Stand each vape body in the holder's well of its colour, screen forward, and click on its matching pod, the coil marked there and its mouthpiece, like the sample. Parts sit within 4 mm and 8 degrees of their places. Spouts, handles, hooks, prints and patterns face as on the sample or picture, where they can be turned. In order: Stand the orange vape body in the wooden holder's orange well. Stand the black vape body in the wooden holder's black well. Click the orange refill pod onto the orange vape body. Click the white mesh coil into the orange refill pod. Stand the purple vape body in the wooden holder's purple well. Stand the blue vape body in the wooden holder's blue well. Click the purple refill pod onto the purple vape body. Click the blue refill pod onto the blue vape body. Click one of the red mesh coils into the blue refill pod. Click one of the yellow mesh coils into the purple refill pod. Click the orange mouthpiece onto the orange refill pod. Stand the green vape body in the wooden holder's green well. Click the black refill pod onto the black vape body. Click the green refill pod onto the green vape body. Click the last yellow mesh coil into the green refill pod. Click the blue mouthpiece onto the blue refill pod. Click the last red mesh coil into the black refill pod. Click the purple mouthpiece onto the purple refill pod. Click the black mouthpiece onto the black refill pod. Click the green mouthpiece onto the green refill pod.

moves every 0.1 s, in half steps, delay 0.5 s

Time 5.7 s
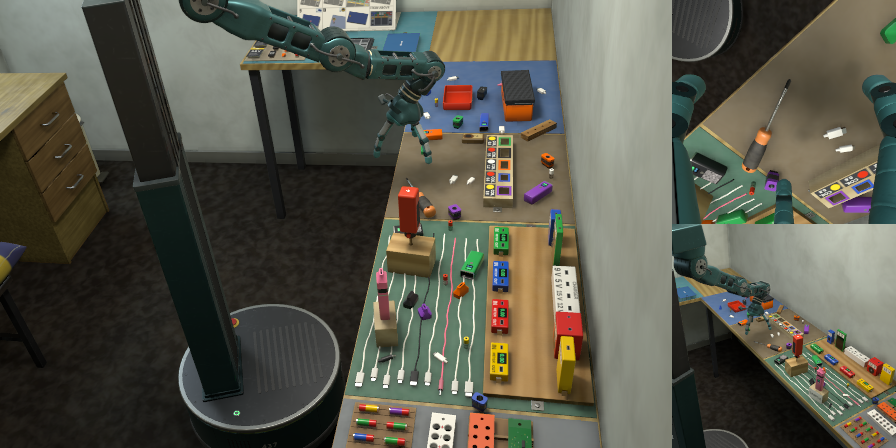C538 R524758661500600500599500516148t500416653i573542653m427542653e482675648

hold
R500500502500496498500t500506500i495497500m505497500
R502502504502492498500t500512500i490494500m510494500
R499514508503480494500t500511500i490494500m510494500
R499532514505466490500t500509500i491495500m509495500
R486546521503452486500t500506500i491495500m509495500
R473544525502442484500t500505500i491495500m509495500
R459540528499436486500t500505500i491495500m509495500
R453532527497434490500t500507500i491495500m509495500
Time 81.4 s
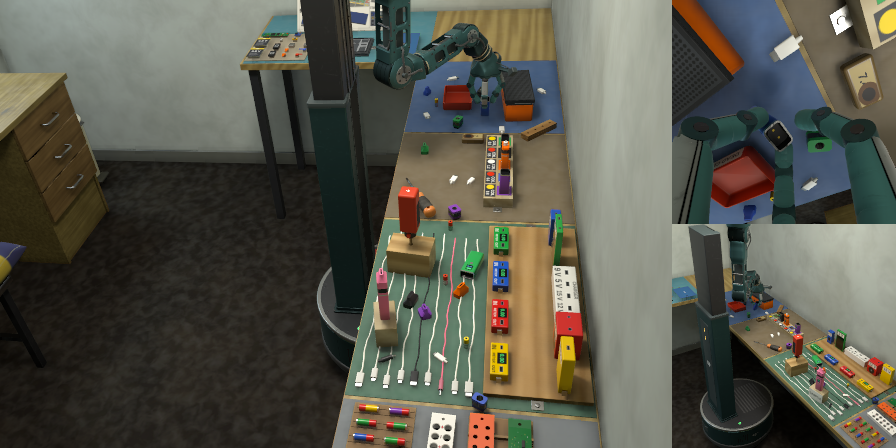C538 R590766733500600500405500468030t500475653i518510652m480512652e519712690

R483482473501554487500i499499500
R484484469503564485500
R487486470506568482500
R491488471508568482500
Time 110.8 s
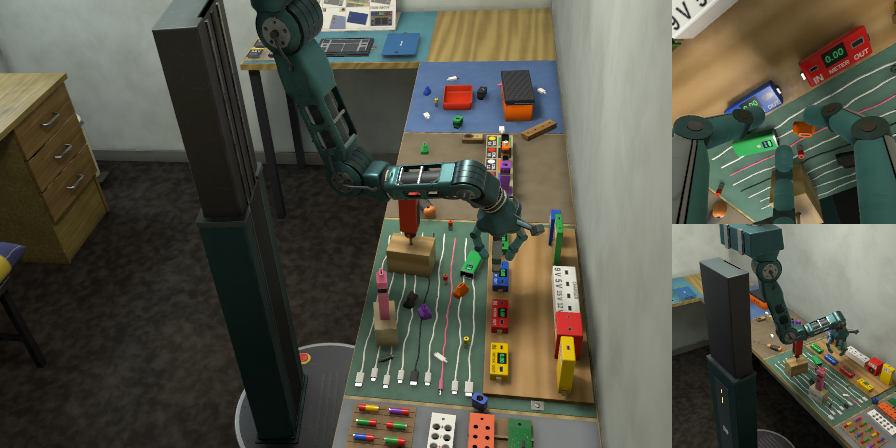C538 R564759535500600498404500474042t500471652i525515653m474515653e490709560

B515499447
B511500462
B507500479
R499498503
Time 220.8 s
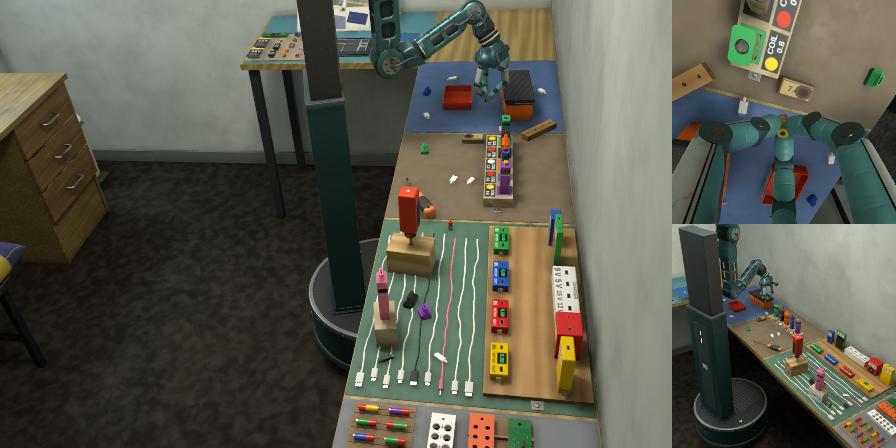C538 R589747707489599496410492543006t500488651i509505650m491505650e516713708

hold
hold
hold
R498504502502500492500
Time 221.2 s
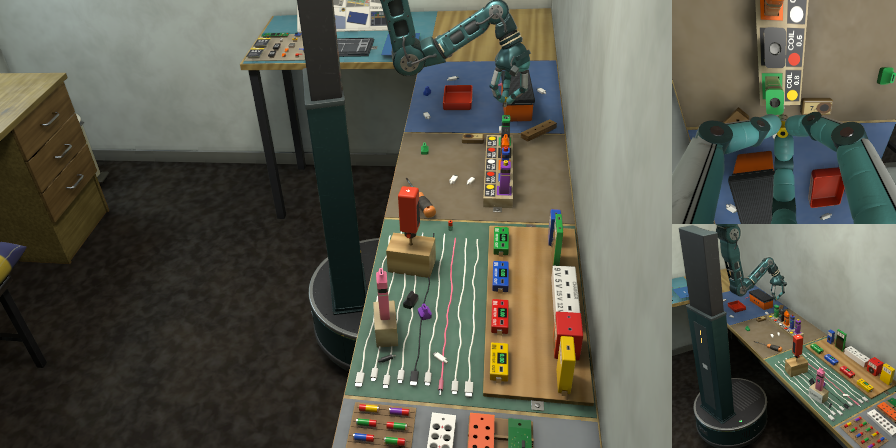C538 R598745694487599497424492564006t500488651i509505650m491505650e530712708

R496510502502500484500i486492491m515490489
R494514500502500482500m515490489
R496518500502500484500m515490489
R498522500502500490500t500513493m515490490
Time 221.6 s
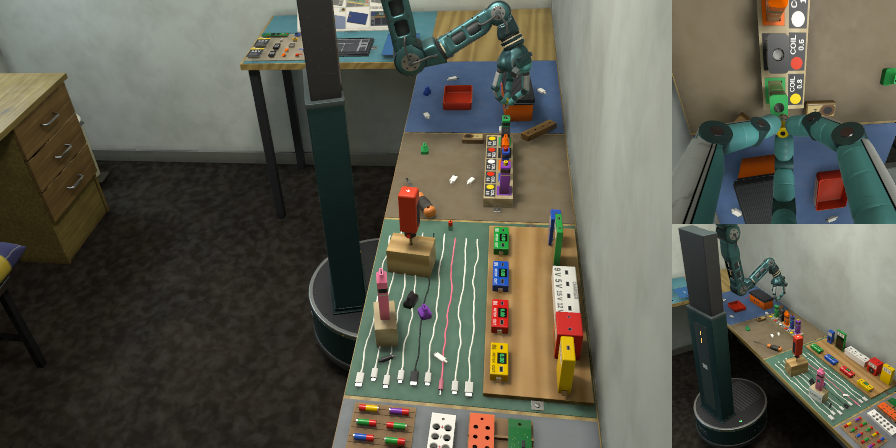C538 R598745693487599496425493566006t500488651i509505650m491505650e532712708

R500526500m515490490
R500526500m515490490
R500524500m515490489
R500522500m515490489
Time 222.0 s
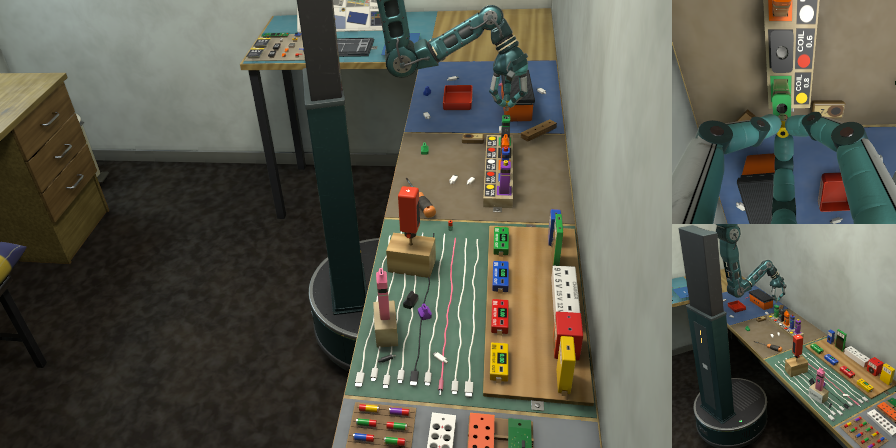C538 R598748694497600497424499566006t500488651i509505650m491505650e526712708

R498522500m515490489
R500516500m515490490
R500508500m515490490
Rm515490490
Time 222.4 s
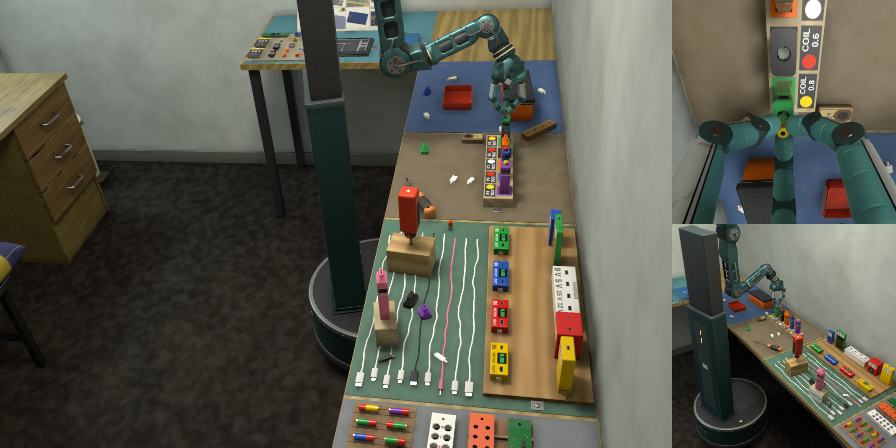C538 R598753694500600498424501566006t500488651i509505650m491505650e521713708

Rm515489489
Rm515489489
Rm515489489
Rt500510495i490494494m511492493
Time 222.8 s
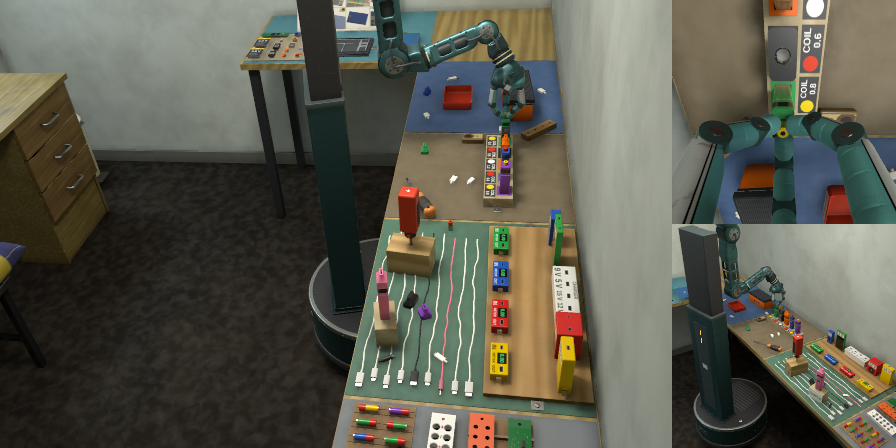C538 R598757694500600498424501566006t500488651i509505650m491505650e520713708

Rt500503498i496498498m504497498
R500498500t500499500i501500500m499500500
Rt500499500
Rt500499500i501501500m499501500
R502496500t500498500i502501500m498501500
R502492502
